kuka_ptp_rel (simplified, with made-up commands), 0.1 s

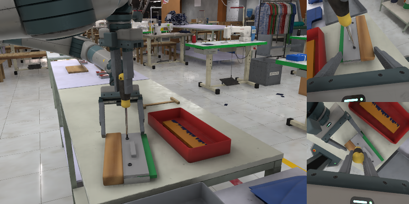R joints 97 47 -87 114 -83 95 -142, 547 -234 187, 1 0 -100, 49 -87 0, 31. L joints 74 14 -92 91 -78 40 -39, 545 -199 36, -15 -75 -64, -98 19 0, 111. Torso joints 707. Base. Camera 384 -969 389, 31 90 -31, 94 -33 -2

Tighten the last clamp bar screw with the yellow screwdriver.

R: GRIP(0.0)
L: GRIP(106.8)
